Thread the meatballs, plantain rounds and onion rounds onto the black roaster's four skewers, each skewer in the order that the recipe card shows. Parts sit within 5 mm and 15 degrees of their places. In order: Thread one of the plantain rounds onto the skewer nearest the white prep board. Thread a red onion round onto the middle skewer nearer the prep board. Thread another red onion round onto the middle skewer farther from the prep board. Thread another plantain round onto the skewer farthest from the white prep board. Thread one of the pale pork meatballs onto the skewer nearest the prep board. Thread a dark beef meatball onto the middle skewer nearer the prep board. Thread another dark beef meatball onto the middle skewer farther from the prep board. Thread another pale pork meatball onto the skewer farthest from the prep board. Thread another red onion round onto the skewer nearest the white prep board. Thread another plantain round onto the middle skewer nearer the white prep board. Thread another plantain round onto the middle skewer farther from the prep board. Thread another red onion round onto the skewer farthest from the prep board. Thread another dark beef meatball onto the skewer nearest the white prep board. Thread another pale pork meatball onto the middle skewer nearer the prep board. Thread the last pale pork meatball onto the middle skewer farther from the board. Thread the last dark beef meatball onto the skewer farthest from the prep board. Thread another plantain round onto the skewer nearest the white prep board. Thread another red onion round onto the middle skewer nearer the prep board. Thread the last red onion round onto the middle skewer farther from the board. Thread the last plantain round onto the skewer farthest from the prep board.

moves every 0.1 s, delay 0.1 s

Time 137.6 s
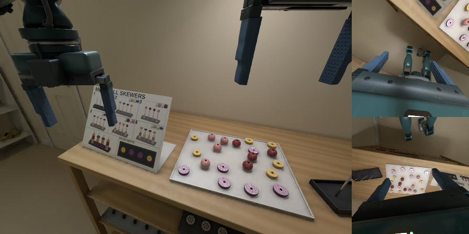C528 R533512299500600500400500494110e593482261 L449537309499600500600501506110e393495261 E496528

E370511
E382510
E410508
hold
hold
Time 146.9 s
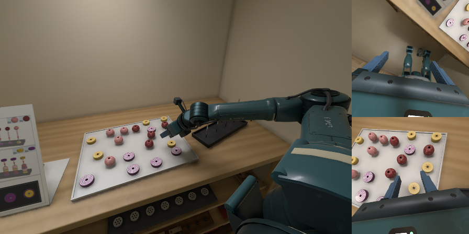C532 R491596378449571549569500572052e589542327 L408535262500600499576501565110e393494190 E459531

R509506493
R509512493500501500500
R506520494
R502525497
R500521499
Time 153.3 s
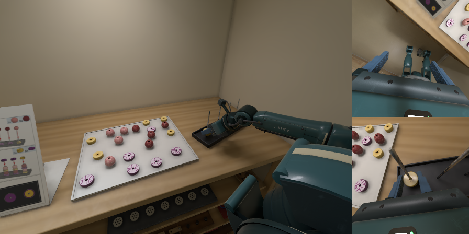C532 R537603387455571555577500564037e609553300 L408535262500600499576501565110e393494190 E459531

R500512500
R501507500
R500503500500500500510
R500501500
hold
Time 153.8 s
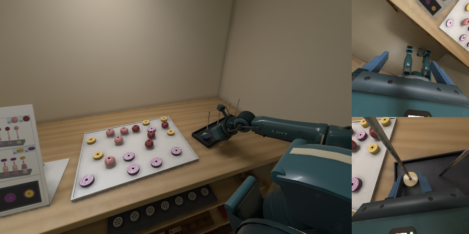C532 R536608387455570555577500564043e609552302 L408535262500600499576501565110e393494190 E459531

hold
R500500500
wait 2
R502495496
R504488492
R504476484
R501466477499500500511e508508478
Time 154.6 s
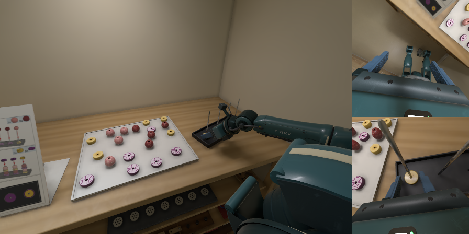C532 R538604385455571555577500564047e609553299 L408535262500600499576501565110e393494190 E459531

R493460473
R484458473500499500500
R474461474
R467466476500499500500
R459471478500498500500e490496525
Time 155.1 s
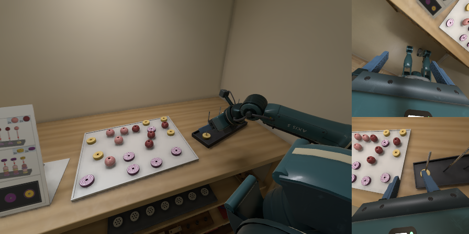C532 R530584372455571554577500564058e612554293 L408535262500600499576501565110e393494190 E459531

R455478481500497500500
R451485484500497500500
R448491485499497500500
R447497487499497500500
R447501489500497500500
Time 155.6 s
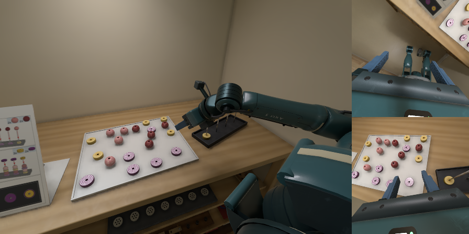C532 R505576363453571552574500568058e604548310 L408535262500600499576501565110e393494190 E459531

R448506491500497500500
R448510493500497500500
R449516494
R451521494500498500500e453488530
R454526495
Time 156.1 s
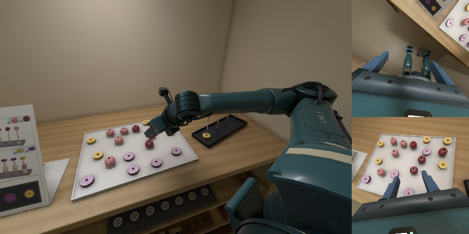C532 R478581359451571550571500571058e582539332 L408535262500600499576501565110e393494190 E459531

R456528496
R459530495500499501500
R462528496
R471520497
R481510498
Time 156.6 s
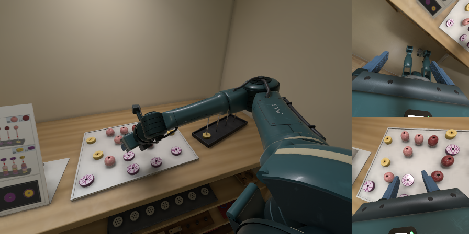C532 R456595357449571549570500572058e558538342 L408534262500600499576501565110e393493190 E459531

R492504500
R498501500
hold
hold
R500504500
R499510499
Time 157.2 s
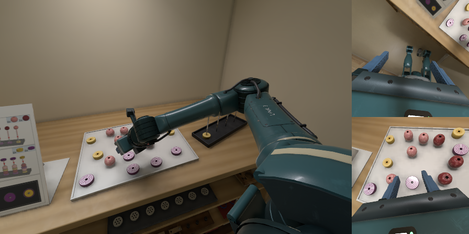C532 R452596357449571549570500572058e552540344 L408534262500600499576501565110e393493190 E459531

R499519498500500499500
R500524499e494509502
R500521499e496506501
R500514499
R500508499
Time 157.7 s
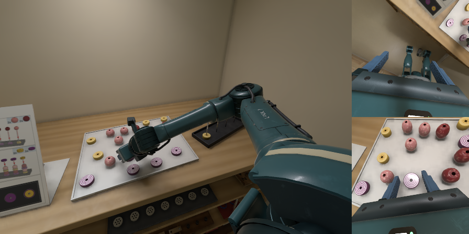C532 R452605356450571549570500572058e550544344 L408535262500600499576501565110e393494190 E459531

R500503501
hold
hold
R500500500500500500492
hold
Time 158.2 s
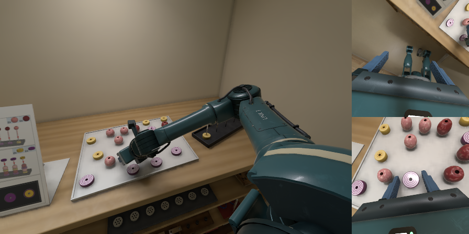C532 R452607356450571549570500572058e549544344 L408535262500600499576501565110e393494190 E459531

hold
R500500500500500500492
hold
R500500500500500500492
hold
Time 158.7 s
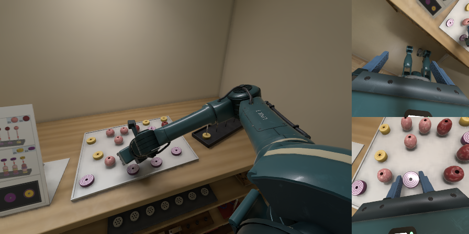C532 R452607356450571549570500572044e549544344 L408535262500600499576501565110e393494190 E459531

R500500500500500500492
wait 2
R502493500
R505485501
R515475504
R527470506
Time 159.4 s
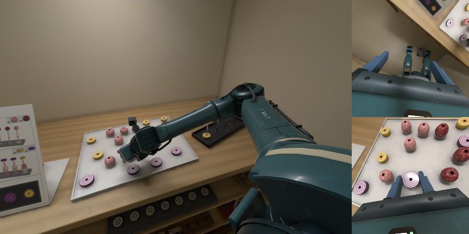C532 R454603356449571549570500572043e551543344 L408535262500600499576501565110e393494190 E459531

R539470509
R546475511500501500500
R550478512500502500500e554496477
R551479512500503500500
R551480513500504500500
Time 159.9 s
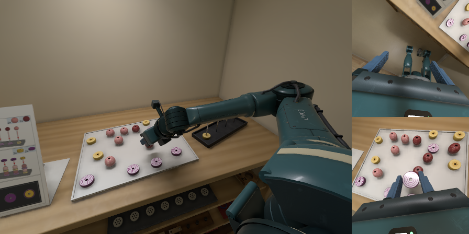C532 R476590361450571550571500571043e575540336 L408535262500600499576501565110e393494190 E459531

R551482513500504500500
R551482514500504500500
R551482514500504500500e538515462
R552482514500504500500e533518461
R551483514500504500500e527519463
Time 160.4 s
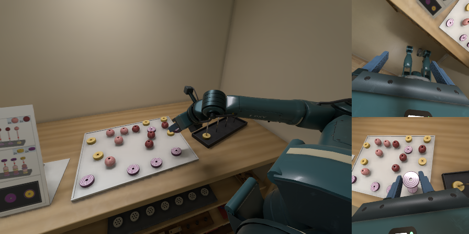C532 R503580368454571553575500566043e598544318 L408535262500600499576501565110e393493190 E459531

R551483515500504500500
R551484515500504500500
R552485517500504500500
R552487519500503500500
R550491522500502499500e507510482
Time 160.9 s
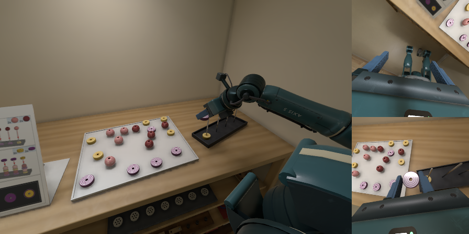C532 R530571375457571556580501561043e609553300 L408535262500600499576501565110e393494190 E459531

R549494526500502499500e503509490
R545497529e501505496
R541500529e500502500
R530500522
R519500514
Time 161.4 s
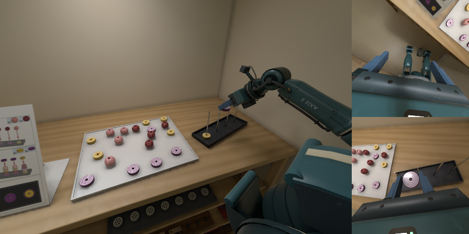C532 R554569388458571556581501559043e611555295 L408535262500600499576501565110e393493190 E459531

R509500507
R503500502501501500500
R500500500
hold
R499500501
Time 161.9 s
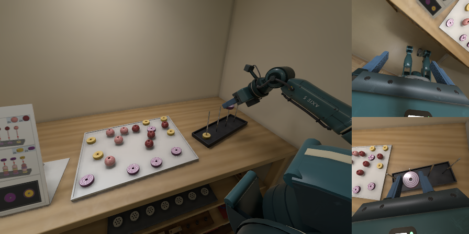C532 R557569391458571557581500559043e611555296 L408535262500600499576501565110e393493190 E459531

R496501506
R491501511
R487502516
R486503517
R490504512
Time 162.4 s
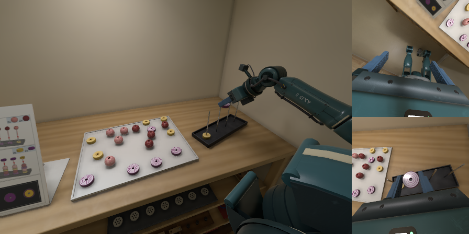C532 R553570396458571557581500559043e609553300 L408535262500600499576501565110e393493190 E459531

R495504506
R499507502
R500510501
R500514500
R500518500
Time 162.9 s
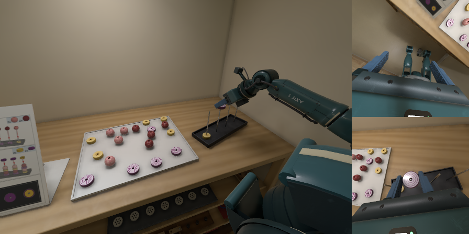C532 R551573399458571557581500559043e608551302 L408535262500600499576501565110e393493190 E459531

R500525499e501503497
R500530499e501506496
R500534499
R500536500
R501538500
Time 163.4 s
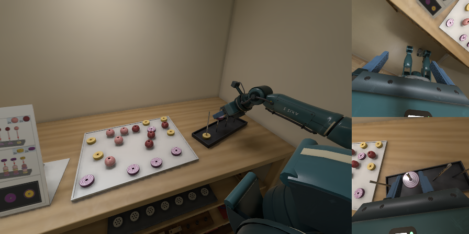C532 R551589398458571557581500559043e609553301 L408535262500600499576501565110e393494190 E459531

R500537499
R500532499
R500525499e498501504
R500517500e499504501
R501512500e499503501
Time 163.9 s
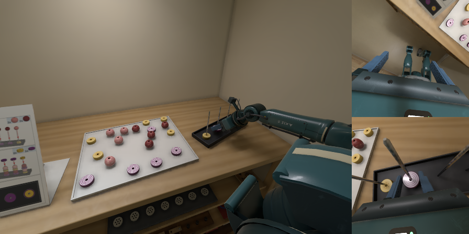C532 R551605398459571557581500559043e609552301 L408535262500600499576501565110e393493190 E459531

R501506500
R500504500499500500510
hold
hold
hold
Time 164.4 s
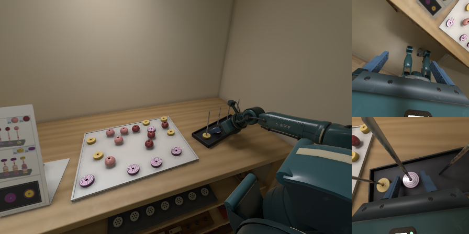C532 R551608399459571557581500559053e608553302 L408535262500600499576501565110e393494190 E459531

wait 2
R502495496
R503488490
R501478481
R496469473500500500505
R487464469500499500500
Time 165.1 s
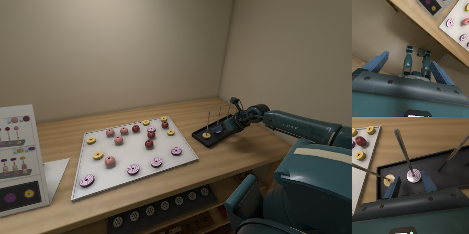C532 R552601393459571557581500558054e610554298 L408535262500600499576501565110e393494190 E459531

R479464468e505503485
R470466468500498500500e502502493
R465470470500497500500e500502500
R459474472500496500500
R456478475500495500500
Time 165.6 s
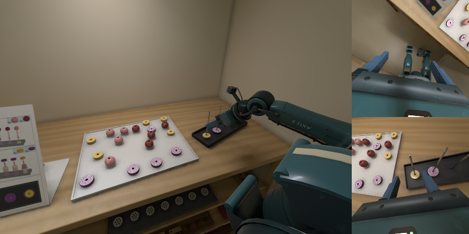C532 R538584377457571556579500561058e612555291 L408535262500600499576501565110e393494190 E459531

R452483477500494500500
R450487478500494500500
R448491479499493501500
R449494480499493500500
R449496479500492500500
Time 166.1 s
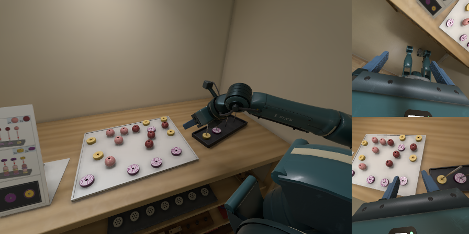C532 R513576366451571551573500569058e607550304 L408535262500600499576501565110e393494190 E459531

R448497478500492500500
R448499478500492500500
R449501478500492500500
R449504478500492500500
R450505478500493500500e458483532
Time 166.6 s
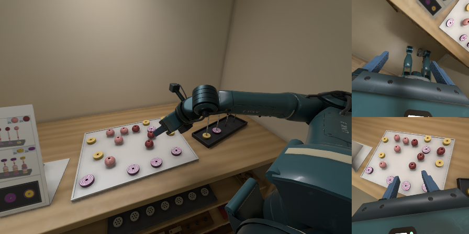C532 R486576355445571544562500578058e592542324 L408535262500600499576501565110e393494190 E459531

R450507478500493501500
R450507478500493501500
R450512477500494500500
R451514479500495500500
R452517479500495500500e443499515
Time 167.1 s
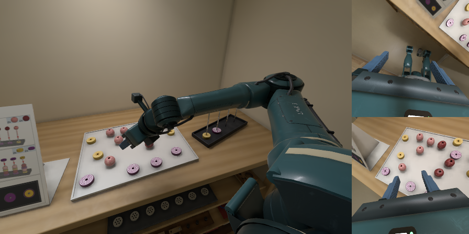C532 R459580343440571538553500585058e568535339 L408535262500600499576501565110e393493190 E459531

R453518480500496500500e445500511
R454521480e443504507
R455524480500498500500e444509503
R457524482e450512500
R462521485e454513496
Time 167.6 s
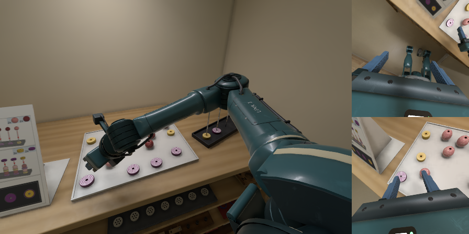C532 R434591333439571534549500587058e538537344 L408535262500600499576501565110e393494190 E459531

R471515489e468510496
R481508493e478506496
R491504497e490503498
hold
hold
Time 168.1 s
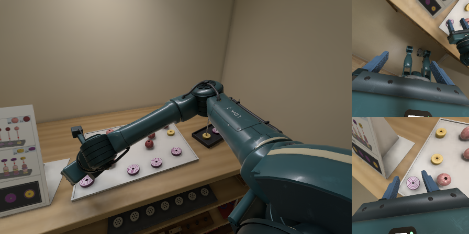C532 R423597329439571534549500587058e522541343 L408535262500600499576501565110e393494190 E459531

hold
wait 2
R501505500
R502510499
R502518499
R501523499
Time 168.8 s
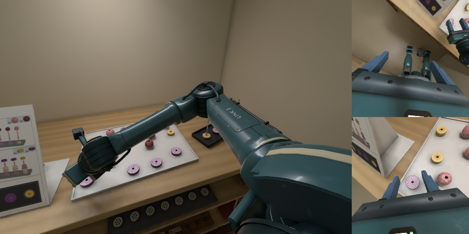C532 R423599329438571534549500587058e522542343 L408535262500600499576501565110e393494190 E459531

R501521500
R500514500
R500507500
R500504500
hold
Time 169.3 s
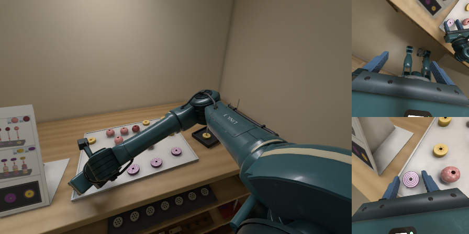C532 R424607329439571534549500587058e522548343 L408535262500600499576501565110e393494190 E459531

hold
R500500500500500501492
Re499496500
R500500500500500500492
R500499500500500500492
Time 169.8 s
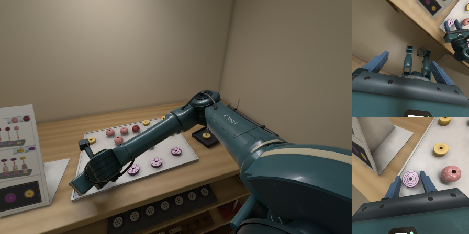C532 R424608329438571534549500587050e522548343 L408535262500600499576501565110e393494190 E459531

R500500500500500500492
hold
hold
R500500500500500500492
hold
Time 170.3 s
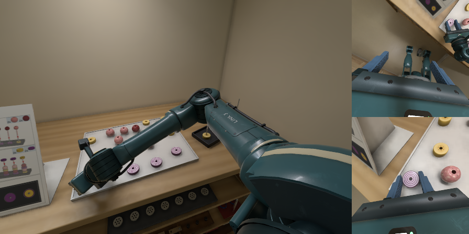C532 R424607329438571534549500587042e522546343 L408535262500600499576501565110e393493190 E459531

hold
R501493500
R505485502
R517476508
R529472514
R540474519500501500500
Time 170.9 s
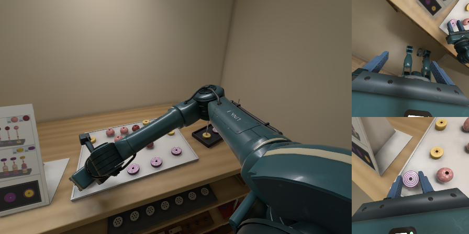C532 R427602330438570534549500587042e526543344 L408535262500600499576501565110e393493190 E459531

R546478521500502499500e552486501
R548481522500503499500e555488497
R549482523500504500500e559491493
R550485524500505500500e557496488
R549484524500506500500
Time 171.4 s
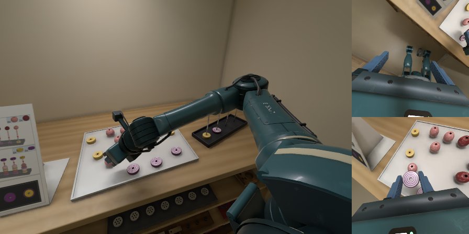C532 R450590341439571537552500585042e554537343 L408535262500600499576501565110e393494190 E459531

R549484523500507500500
R550484524500507500500
R550485524500507500500
R550485524500508500500
R550485523500508500500
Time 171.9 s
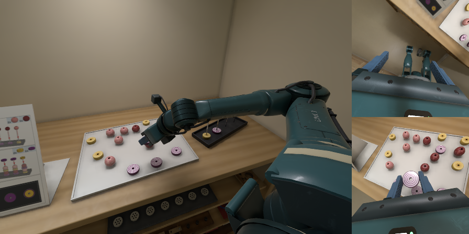C532 R477582353444570544561500579042e583539332 L408535262500600499576501565110e393494190 E459531

R551485524500509500500
R551486525500509499500
R551487525500508499500
R551488525500508500500e523515468
R552488525500508500500e518517471
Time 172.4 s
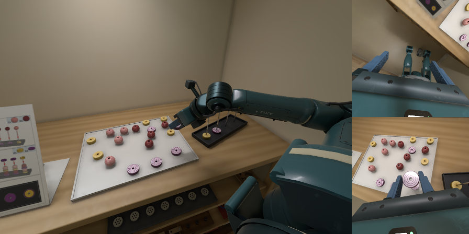C532 R503574365451571551572500569042e601546314 L408535262500600499576501565110e393494190 E459531

R550489526500508500500e513515476
R551490527500508500500e512512477
R551491527500507500500e509510481
R551493527500506499500
R551495528500505499500
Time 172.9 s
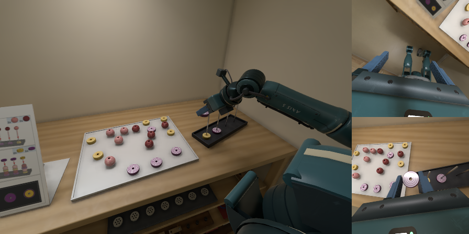C532 R530569378458571557581500559042e609553301 L408535262500600499576501565110e393494190 E459531

R551498529501505500500
R550500530501504500500e501505495
R549502530e500505498
R547503529e498501504
R543504527500501499500e498499505
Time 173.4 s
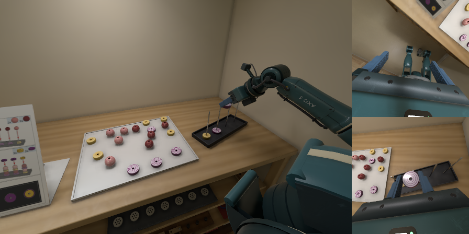C532 R557568392462571560584500554042e610555297 L408535262500600499576501565110e393494190 E459531

R532502521
R521501514
R509500507
R502500502
hold
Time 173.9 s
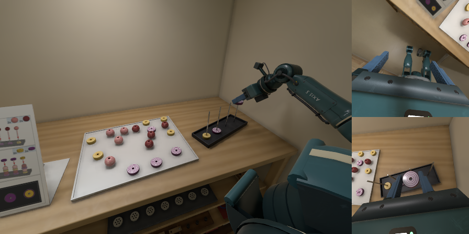C532 R571569401463571560585500553042e609554299 L408535262500600499576501565110e393494190 E459531

hold
R497501506
R493502512
R489503517
R488503518
